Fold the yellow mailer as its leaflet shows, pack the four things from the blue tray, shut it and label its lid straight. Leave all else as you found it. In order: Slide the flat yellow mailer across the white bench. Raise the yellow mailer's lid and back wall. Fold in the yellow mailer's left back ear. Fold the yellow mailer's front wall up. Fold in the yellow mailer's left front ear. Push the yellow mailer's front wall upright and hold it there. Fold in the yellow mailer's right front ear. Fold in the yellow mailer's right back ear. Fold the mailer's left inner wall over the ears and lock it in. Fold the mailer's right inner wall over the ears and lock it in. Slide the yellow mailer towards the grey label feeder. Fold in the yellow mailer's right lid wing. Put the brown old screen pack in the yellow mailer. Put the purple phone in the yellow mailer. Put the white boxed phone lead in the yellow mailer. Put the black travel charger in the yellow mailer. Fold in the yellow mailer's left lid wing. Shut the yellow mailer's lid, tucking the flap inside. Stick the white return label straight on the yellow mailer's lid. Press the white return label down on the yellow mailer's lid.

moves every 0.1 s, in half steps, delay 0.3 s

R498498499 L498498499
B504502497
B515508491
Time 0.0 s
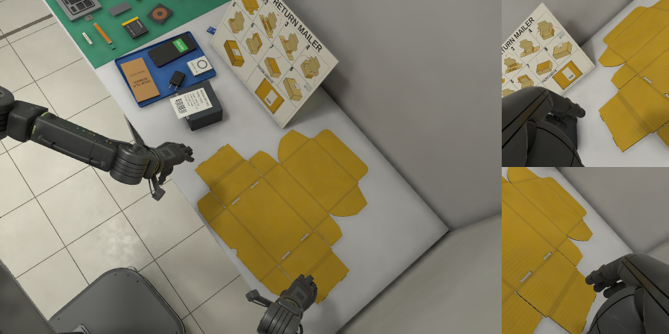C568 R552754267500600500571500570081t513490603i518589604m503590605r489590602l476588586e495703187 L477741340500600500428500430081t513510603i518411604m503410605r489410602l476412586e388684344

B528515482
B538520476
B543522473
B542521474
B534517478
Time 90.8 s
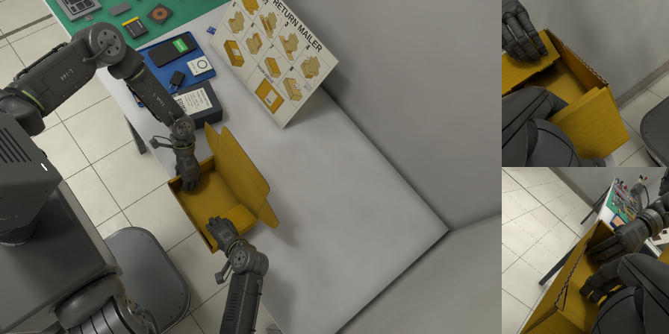C568 R505781305493599509443488582049t513509605i518569605m503571605r489569602l477570592e507731213 L477790349478597487449500586016t512475605i517446605m504447605r489446602l477444592e433694396

R506524497t499512499r500494500l500495500
R507522496499500499500t499513498i500494499m500494499r500494500l500494500
R507522496499500499500t500515497i500493499m500495499r500494500l500494500
R508520494500496500500t500515497i500493499m500495499r500495500l500495500
R510518495504492504500t500514497i500493499m500495500r500496500
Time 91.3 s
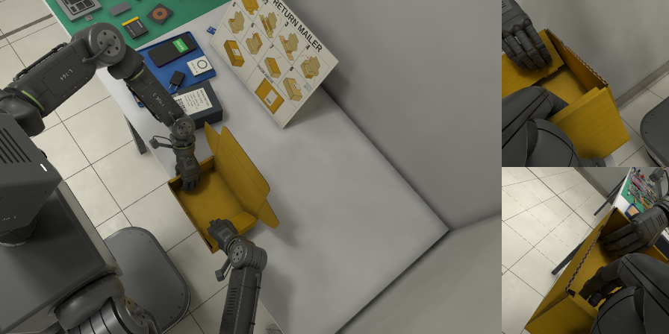C568 R507785304497600503441496581037t513514604i518562605m503566605r489565602l477566592e508732215 L477790349478597487449500586016t512475605i517446605m504447605r489446602l477444592e433694396

R510514495510488507500t500513498i499493499m500496500r500497500l500497500
R510510495516488512500t500513498i499492499m500496500r500497500l500497500
R508510497516490512500t499513497i499489497m500496499r500497499
R508510497515492514500t499514496i499486496m500494498r501496499l500497500
R507510498510494510500t499514496i500484495
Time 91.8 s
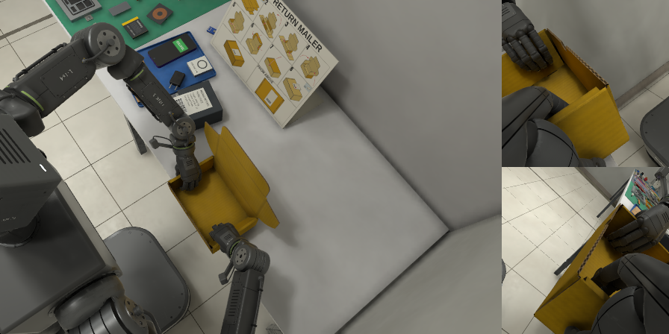C568 R508788303497600504438495579022t514523602i518558605m503559604r489557602l477559592e508732215 L477790349478597487449500586016t512475605i517446605m504447605r489446602l477444592e433694396

R506510497509496508500t499514496m501494498
Rt498514496i499483495m501493498r500496499
R506508497504498504500
Rt498516495i499482494r500495499
R504508498503500503500i500480494m500492497
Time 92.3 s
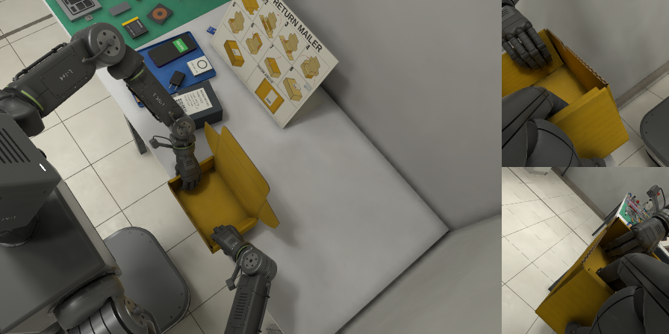C568 R509788302489599511435484574019t515527602i518558605m503558604r490557602l477555592e507732215 L477790349478597487449500586016t512475605i517446605m504447605r489446602l476444592e433694396

hold
Rt498517494i499479493m500491497r501494498
hold
hold
hold
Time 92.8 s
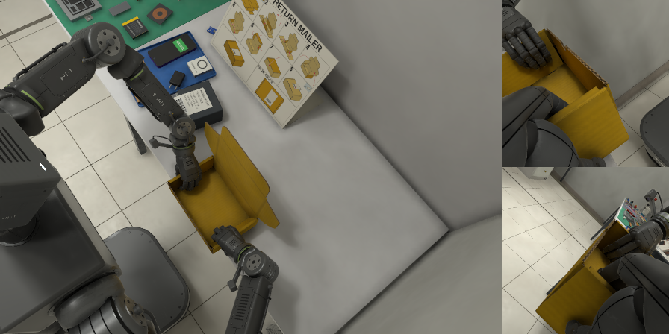C568 R509788302487598513434482573018t515528602i518559605m503558605r489556602l477555592e507732214 L477790349478597487449500586016t512475605i517446605m504447605r489446602l476444592e433694396

R503508500499502499500
R503508503497504497500
R503508503496506496500
R502508504496508496500t497515495i500483495
R502508504496508496500t496512497i500485496m501492497
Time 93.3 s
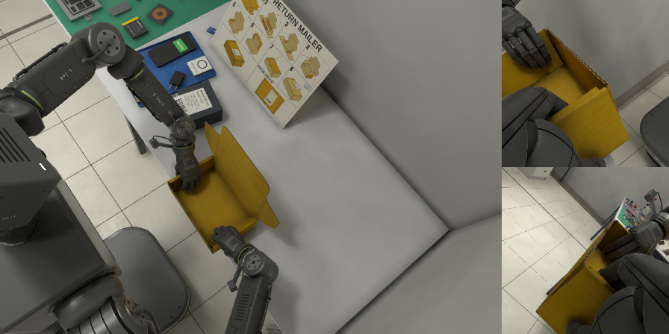C568 R509788302487598513434482573018t514528602i517559605m503558605r490556602l477555592e507732214 L477790349478597487449500586016t512475605i517446605m504447605r489446602l476444592e433694396

R500508506496508496500t497508498i500489497m501494498r500496499
R500508506496508496500t499503499i500496499m500498499r500499500
R500508506496508496500t501501499i499501500m499501500r500501500
R500508506496508496500t500500499i499502500m499502500r500501500l500502500
R499508507493506493500r500501500
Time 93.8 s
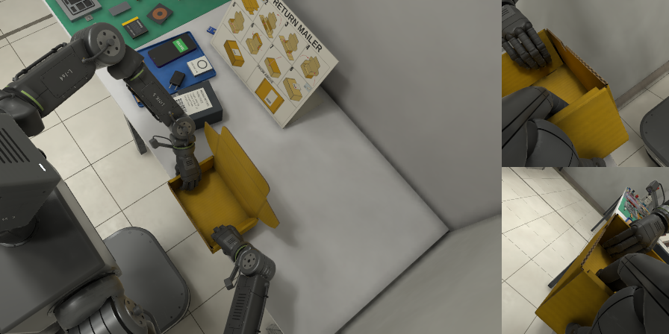C568 R509787302491599509437487577019t514526603i517558605m504557605r490556602l477555592e507732214 L477790349478597487449500586016t512475605i517446605m504447605r489446602l476444592e433694396

R497512509484504488500t499500500i500502500m500502500r500502500l500503500
R496516507475502482500t498496502i501499500m501501500r500499500
R497514506481500485500t499503501i501496499m501498500l500499500
R500508503493496493500t500512498i500491499m500496500
R501504499501494501500t502524492i500487497m500493499r500497499
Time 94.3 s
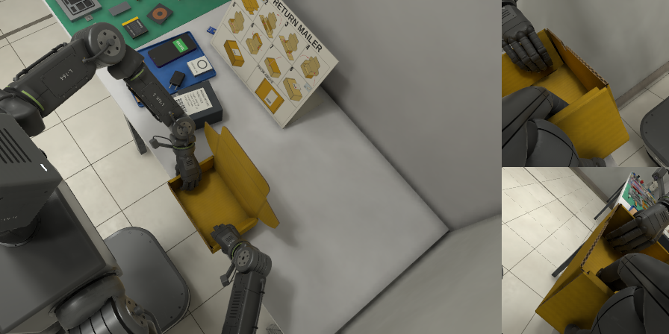C568 R509789303498600501440498580025t514523603i517561605m503560605r490559602l477558592e508732216 L477790349478597487449500586016t512475605i517446605m504447605r489446602l476444592e432694396

R503502497506492505500t503529488i500485496m500493498r500496499
R504502496510492510500m500493498
R504502496513492512500t503529487i499482495m500491497l500498500
R505500494516492515500
R504500496519494515500t503526488m501491497r500497499
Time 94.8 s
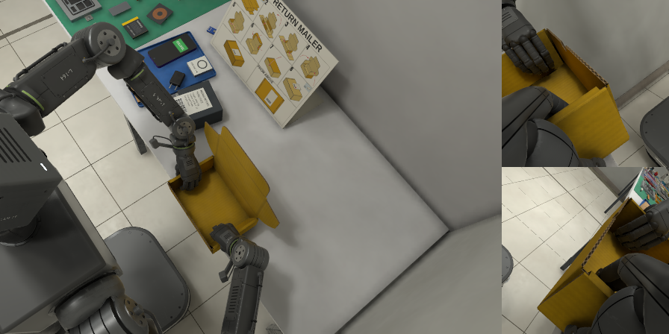C568 R509789303500600499437501578021t514525603i518559605m503559605r490557602l477556592e509732217 L477790349478597487449500586016t512475605i517446605m504447605r489446602l476444592e433694396

R504498496519496515500 L496516496
R503496497517498514500t502524489i500483495m501492498r500497500l500498500
R503496500
R501496501507500507500t502522490i500484494m500492498l500497500
R499498504t502522489i499486494r500498500l501497499
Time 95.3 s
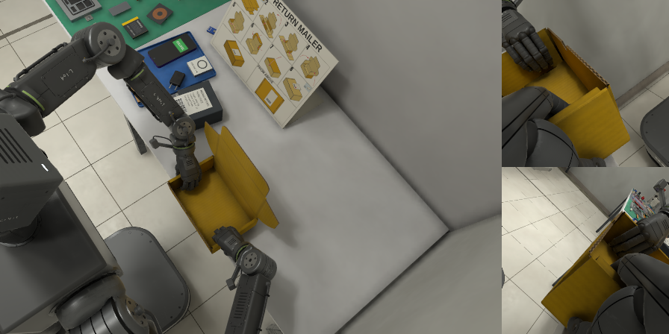C568 R510790301490599511434485574008t515533601i517554605m504553604r490553601l477554592e508732215 L477790349478597487449500586016t512475605i517446605m504447605r489446602l477444592e432694396

Ri499486494
Rr500498500
Rt502523488r500498500
Rm500495498l499501500
Rr500498499
Rt502520490i500488495m500496498
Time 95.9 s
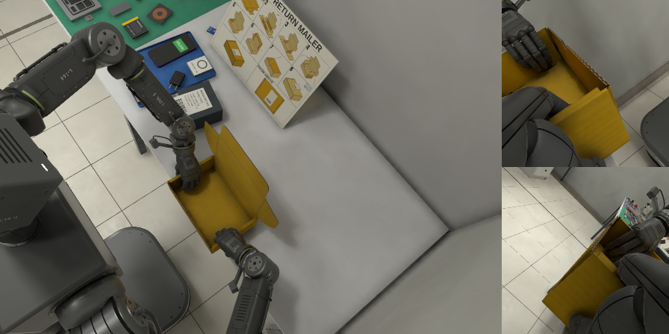C568 R510790301487598513434482573004t514534602i517551604m504550604r490549601l477551591e507732214 L477790349478597487449500586016t512475605i517446605m504447605r489446602l477444592e432694396

R499496507490500505500t501516493i500490497m500497499r500499500
R499496510478500506500t501513494i500492497m500498499
R498498511469498509500t500511496i500493498m500499500
R498498511463498510500t500509497i500494498e533496547
R496498513462498511500t500509497m500499500e540488551
R498498511463498510500t500509497i499496498m500501500e543482551
R499506510473500508500t500509497i499497499e532484541
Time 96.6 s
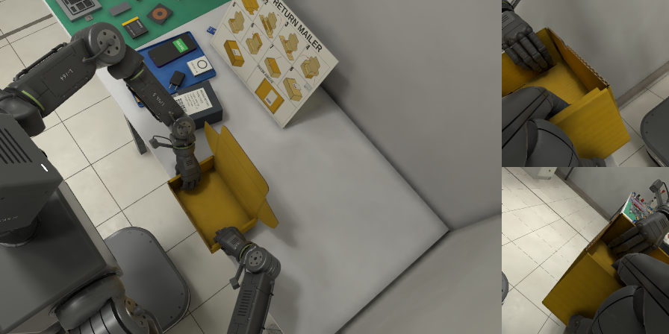C568 R510789301484599501434489574005t514533602i518550605m503550604r490549601l477551591e510732220 L477790349478597486449500586016t512475605i517446605m504447605r489446602l477444592e432694396

R497512509485500505500e521490528
R497516506
R497518506t500508497i500498499
R497522503t500507498
R497524503t499504499
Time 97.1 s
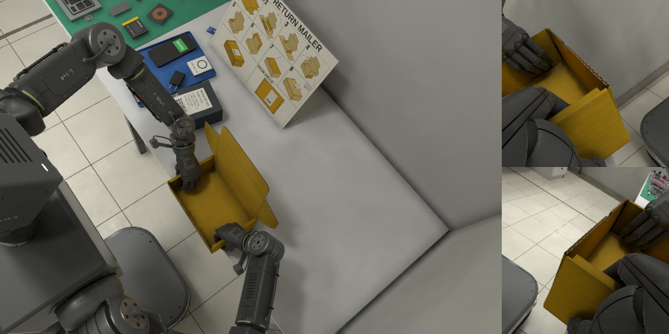C568 R510790302480596483434500575006t514531603i517550605m503551604r490548601l477551591e516730226 L477790349478597487449500586016t512475605i517446605m504447605r489446602l476444592e432694396

R497526503t499501500i500499500
R497528503t499500500i500501500r500501500l500501500
Rt499500500
hold
R497518500492504509500t499500499i500502500m500501500r500501500l500501500
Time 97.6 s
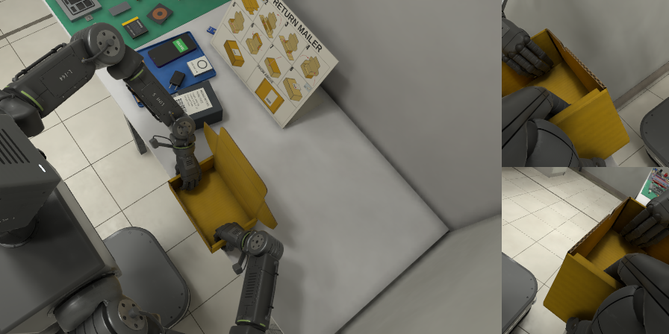C568 R510791302482597483434500575007t515530603i517550604m503551604r490548601l477551591e516729226 L477790349478597486449500586016t512475605i517446605m504447605r489446602l476444592e432694396

R497512500492506509500m500502500r500502500l500502500
hold
Rt498501500
hold
R499514499495500509500
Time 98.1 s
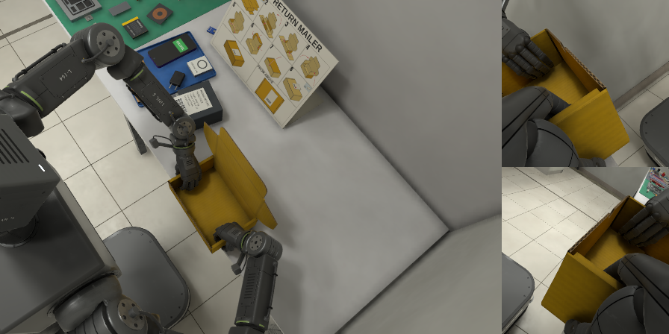C568 R510791302483597485435500576011t515528603i517552604m503552604r490550601l476553591e516729225 L477790349478597486449500586016t512475605i517446605m504447605r489446602l476444592e433694396

hold
Rt499502499
R499512499t498498501i501501501m500500501r500502501l500501500 Lt500498500i500502500m500502501r500502500l501502500
R499508499t498501500i501502501m500501501r500499501l500498500 L497510494493502507500t500495499i500503499m499500500
R499502499493498507500t499506499i500499500m500500501 L497504494493504507500t500497500i500503500m500501500r500502500l501503500e501518496
R497496500495496506500t500510497i500496499m500498499 L497498494t500498500m500501500r500503500
R497492506496496507500t501510497i500495499r500498500l501498500e515490514 L499494499496504507500t501494498i500503499m500502499r500506500l500505500
